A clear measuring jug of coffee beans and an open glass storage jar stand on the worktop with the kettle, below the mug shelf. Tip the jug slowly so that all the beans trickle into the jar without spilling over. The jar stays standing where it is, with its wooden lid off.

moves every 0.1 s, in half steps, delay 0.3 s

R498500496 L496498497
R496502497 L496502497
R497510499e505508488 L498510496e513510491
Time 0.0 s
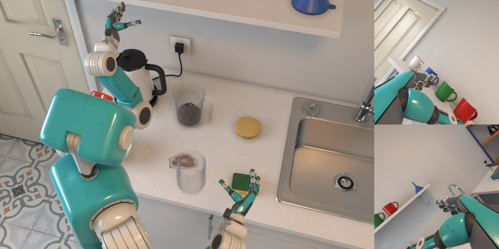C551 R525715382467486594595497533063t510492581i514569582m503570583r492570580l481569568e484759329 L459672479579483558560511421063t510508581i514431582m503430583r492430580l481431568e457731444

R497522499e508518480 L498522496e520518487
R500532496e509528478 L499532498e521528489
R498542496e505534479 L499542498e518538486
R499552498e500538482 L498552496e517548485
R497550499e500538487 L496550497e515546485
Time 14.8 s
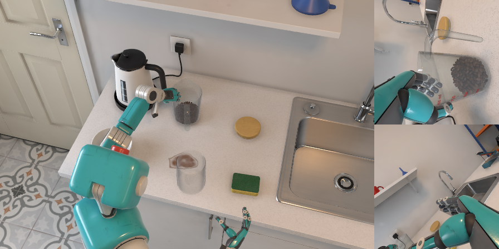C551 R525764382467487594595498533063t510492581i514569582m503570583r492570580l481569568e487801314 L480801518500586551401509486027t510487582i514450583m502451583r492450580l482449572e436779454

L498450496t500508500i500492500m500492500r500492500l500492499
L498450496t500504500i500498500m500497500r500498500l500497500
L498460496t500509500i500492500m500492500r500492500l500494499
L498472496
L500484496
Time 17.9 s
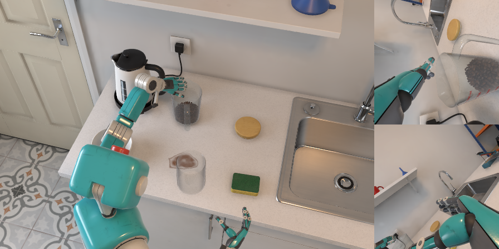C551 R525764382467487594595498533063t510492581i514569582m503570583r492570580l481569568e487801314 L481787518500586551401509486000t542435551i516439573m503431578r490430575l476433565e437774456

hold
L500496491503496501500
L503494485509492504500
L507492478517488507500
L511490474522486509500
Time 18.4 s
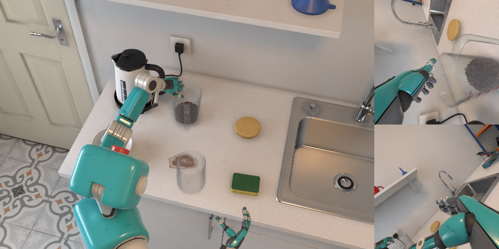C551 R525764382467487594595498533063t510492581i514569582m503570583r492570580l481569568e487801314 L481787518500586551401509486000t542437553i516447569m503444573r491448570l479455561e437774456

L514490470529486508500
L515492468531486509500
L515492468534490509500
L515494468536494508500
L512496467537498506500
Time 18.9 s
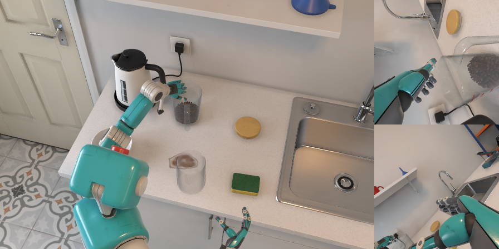C551 R525764382467487594595498533063t510492581i514569582m503570583r492570580l481569568e487801314 L484785512488574566403506476000t542437553i516447569m503444573r491448570l479455561e435781453

L512498467536504504500
L511502469534508505500
L512504471532514506500
L510506472530518505500
L509508473529522503500
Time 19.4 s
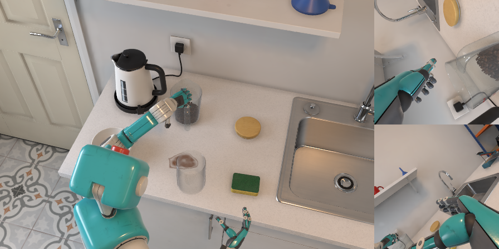C551 R525764382467486594595498533063t510492581i514569582m503570583r492570580l481569568e487801314 L488784505483548586403508476000t542437553i516447569m503444573r491448570l479455561e432788450

L507510474524528503500
L506512477521530505500
L505512479517532507500
L503514480513532507500
L504514482506532508500
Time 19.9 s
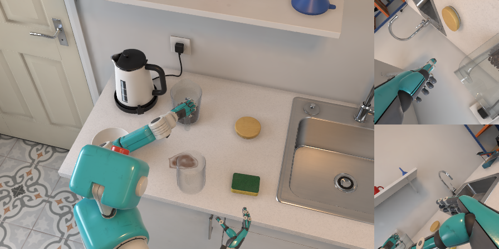C551 R525764382467486594595498533063t510492581i514569582m503570583r492570580l481569568e487801314 L491785498500524597400508498000t542437553i516447569m503444573r491448570l479455561e424791447

L503514485504530507500
L501512488501528506500
L501512488501526506500
L500510491499522507500
L500508491498520505500
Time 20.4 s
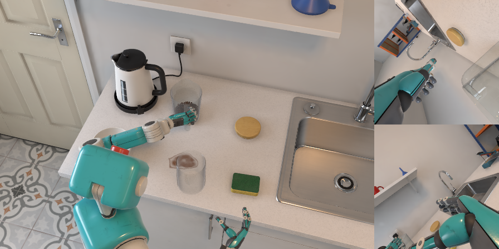C551 R525764382467487594595498533063t510492581i514569582m503570583r492570580l481569568e487801315 L493789494527517595404501527000t542437553i516447569m503444573r491448570l479455561e416785450

L501508493498516505500
L499506494498512505500
L499504494499508503500
hold
hold
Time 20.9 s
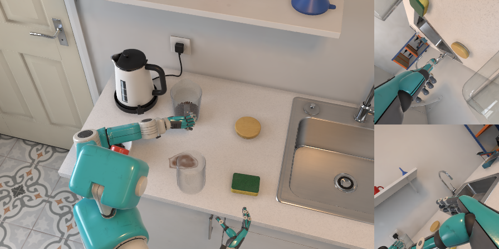C551 R525764382467487594595498533063t510492581i514569582m503570583r492570580l481569568e487801315 L494792492543520588410496544000t542437553i516447569m503444573r491448570l479455561e413778453

L497500499
L500512500
L503528501
L505542504
L506550508501500502500
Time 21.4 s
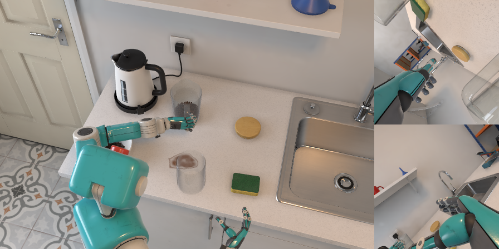C551 R525764382467487594595498533063t510492581i514569582m503570583r492570580l481569568e487801315 L495794492545521587412495547000t542437553i516447569m503444573r491448570l479455561e414778453

L506550512
L507544514
L511532521
L513520529
L512512532
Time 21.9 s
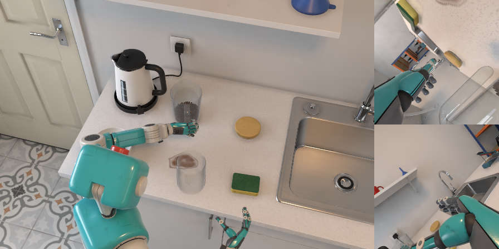C551 R525764382467487594595498533063t510492581i514569582m503570583r492570580l481569568e487801315 L497806496545521587412495547000t542437553i516447569m503444573r491448570l479455561e419785451

L507508530
L499504528
L491500522
L486498516
L482498509
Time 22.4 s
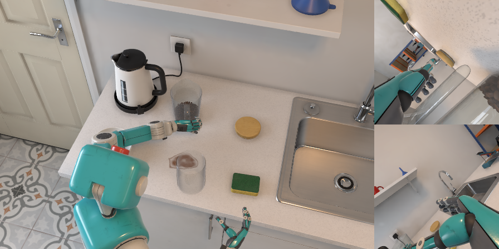C551 R525764382467487594595498533063t510492581i514569582m503570583r492570580l481569568e487801314 L500810504545521587412495547000t542437553i516447569m503444573r491448570l479455561e428783453

L482498505
L484498504
L489498501
Lt501500500
hold
